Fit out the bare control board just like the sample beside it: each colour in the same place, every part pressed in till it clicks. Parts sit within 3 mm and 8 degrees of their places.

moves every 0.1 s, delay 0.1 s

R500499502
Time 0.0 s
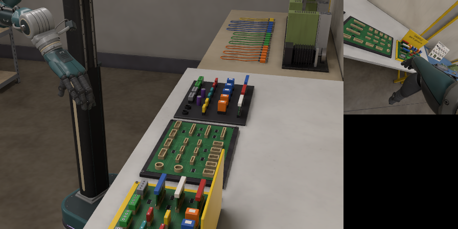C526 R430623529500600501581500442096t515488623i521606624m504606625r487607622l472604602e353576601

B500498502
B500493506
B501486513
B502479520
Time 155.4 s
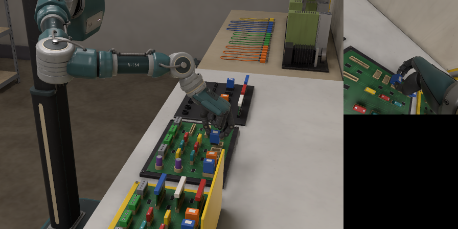C526 R528651526500600500597500475022t515527624i524565625m506565625r490543556l478541551e422592520

R499505496
hold
R499499502
hold
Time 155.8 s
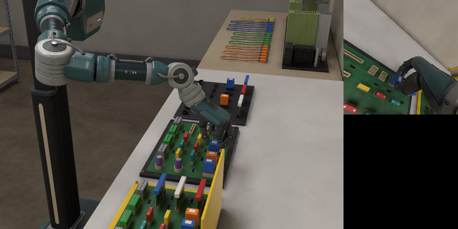C526 R527654523500600500597500475022t515527624i524565625m506565625r490543556l478541551e421593520

hold
hold
R499499502496500500500
R500499503492500501500
R500499504490500501500
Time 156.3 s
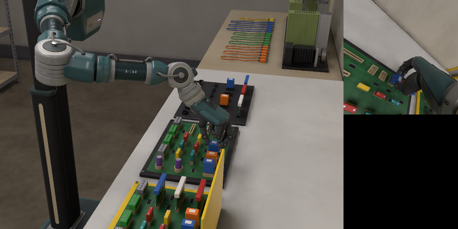C526 R527654523500600496597499475022t515527624i524565625m506565625r490543556l478541551e421593520

R500499504490499501500
R499500504490499501500
R499500503491499501500
R499501502494500501500
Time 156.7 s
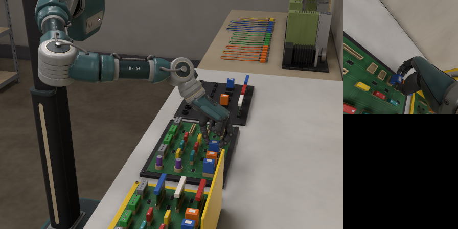C526 R527654523498598481597497476022t515527624i524565625m506565625r490543556l478541551e423594521

R499501501
R499502502t501522493i498489496
R500503502
R500503501
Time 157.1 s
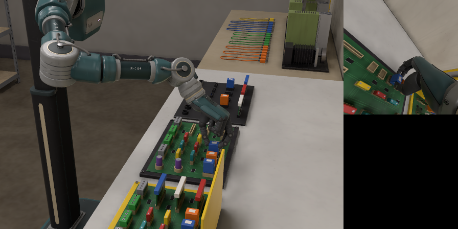C526 R527655523497597478597497476022t515527624i523564625m506564625r490543556l478541551e424594521

R499502501
R499502501
hold
hold
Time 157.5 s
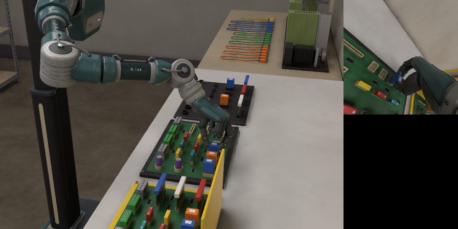C526 R527656523498597478597497476022t514527624i523564625m506564625r490543556l478541551e424595521

hold
R499505502499500500500
R500510502499501500500
R499513502e503501501
R499515501
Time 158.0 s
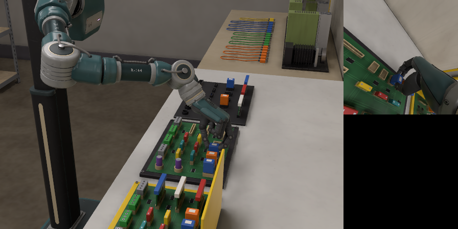C526 R527657523498597477597496475022t513527624i523564624m506564625r490543556l478541551e425596521

R499514500
R499510501500500501500
R498504501t505525493i500491498
R498499501
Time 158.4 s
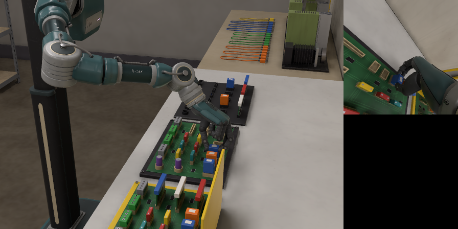C526 R527659523498597477597496475022t512526624i522563624m505564624r490543556l478541551e426595522

R498497501
R498496502
hold
R499497502
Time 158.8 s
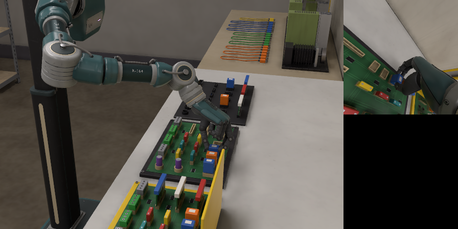C526 R527658523497597477597497475022t514527624i524564625m506564625r490543556l478541551e425595521

Rt503523492i498489496m500488495
hold
Rt502518495i499492498m500491497
R499498502t501506499i500497500m500497499
Rt500499500i500501500m499500500
R499493502t500499500i500501500m499501500
R499486502t500498500i500502500m499502500
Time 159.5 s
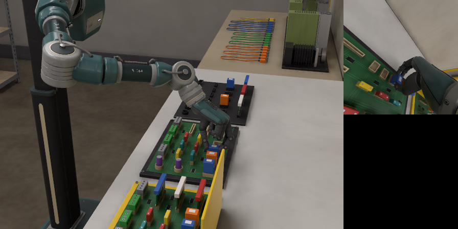C526 R527658523497597477597497475025t514525625i524565626m506565626r490543556l478541551e425595521

R499480502t500498500i500502500m500502500
R500479504t500495500i500505500m500506500r500499501l500499501
R502485513t501491500i500511500m501511500r500499502l501497503
R504494525501500500500t501492500i500511500m501510500r500498506l500498505
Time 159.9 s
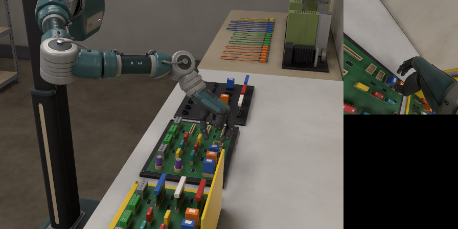C526 R527651524497597477597497475030t514523625i524568625m506569626r490543556l478541551e425593521

R508498540502500500500r500499504
R509499549502500500500l500500503
R510499554503500500500r500498503l500501503e524506510
R510500554503500499500r500498503
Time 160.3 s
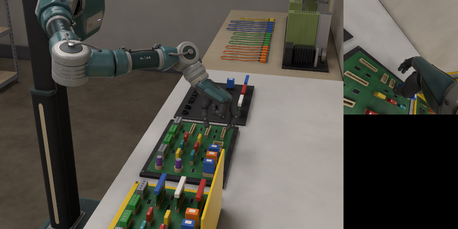C526 R531649542497598480597497475048t515515624i524579625m507578626r490541561l478539556e431595523

R510500554503500499500r500499503l501500502
R510500554503500500500r500500502
R510499554502500500500l501500501
R510500554502500500500r500501501l500500501e530507521
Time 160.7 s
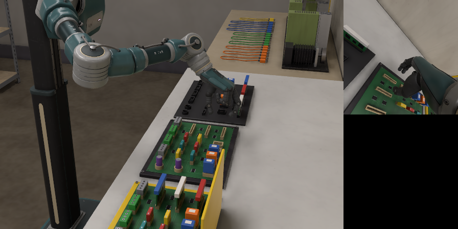C526 R536649565498599484597498475049t515515624i524579625m507578626r490539564l479539558e443599530

R510500554503500500500r500501501e530505523
R510499553503500500500e530507526
R510499554502500500500e529508528
R510499554502500499500e528508531
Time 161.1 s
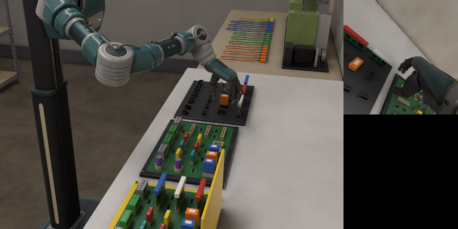C526 R541650588498599488597499475049t515515624i524579625m507578626r490540566l479539559e456602540

R510499554503500499500e527506533
R510500554503500500500e525505534
R510500553503500499500e524505537
R510499554503500499500e522504538
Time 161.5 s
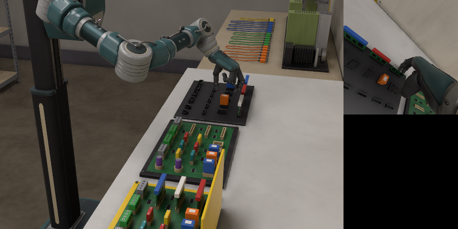C526 R546649612499600492597499474049t515515624i524579625m507578626r490540566l479539559e468605554

R510499554e521503541
R510499554502500499500e519502542
R510500554503500499500e516501543
R509500552503500499500e514500544
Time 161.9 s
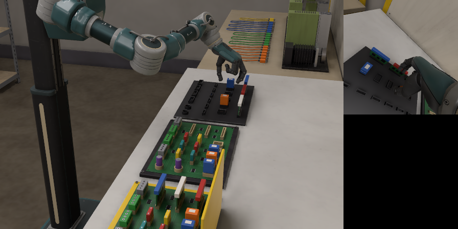C526 R551649635499600496597499474049t515515624i524579625m507578626r490540566l479539559e478606572

R508504548503500500500e512497542
R507508542e510490535
R505510528501500499500e508487523
R502509515501500499500e505490512
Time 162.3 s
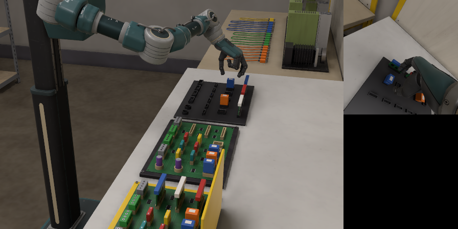C526 R554652654499600499597500474049t515515624i524579625m507578626r490540566l479539559e483604590

R500506505e502495504
hold
hold
hold
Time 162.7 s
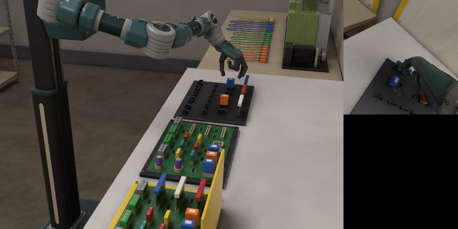C526 R555654657500600500597500474049t515515624i524579625m507578626r490540566l479539559e485601593

R498506500t500503500i500497500m500497500
R498513500t500505500i500495500m500494500
R499514500t500505500i500495500
R499510501t500505500i500495500m500494500
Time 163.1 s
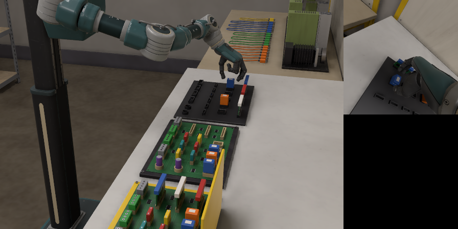C526 R555658656500600500597500474042t515518625i524575625m507574626r490540566l479539559e484603593

R498506501t500504500i500495500m500494500
Rt500504500i500495500m500494500
Rt500504500i500495500m500494500
Rt500505500i500495500m500494500
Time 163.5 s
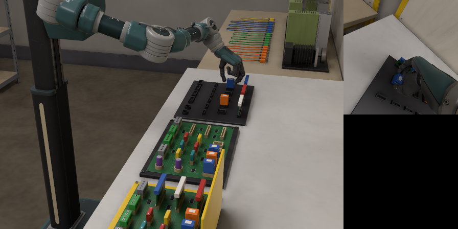C526 R555660657500600500597500474031t515523625i524569625m507567626r490540566l479539559e484604593

Rt500505500i500495500m500499500
R499499500t500501500i500495500m500500499
R499494500t500502500i500499500m500497499
R499486500t501510498i499496499m499492498r500500499l500500499
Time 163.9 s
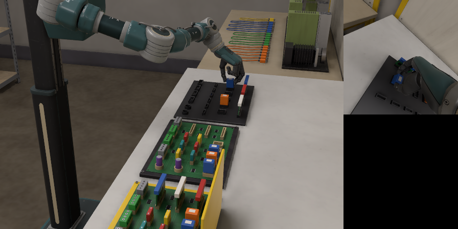C526 R555660656500600500597500474026t515524625i524565626m507566626r490540566l479539559e484604593

R498475497t502520494i499492497m499489496r500500497l500500497
R497467491t503527491i498489496m499488495l501500497
R495471478t502525492r500500497e501485476
R492479465t502525492i498488496m500487495r500500497l501501498e496489464
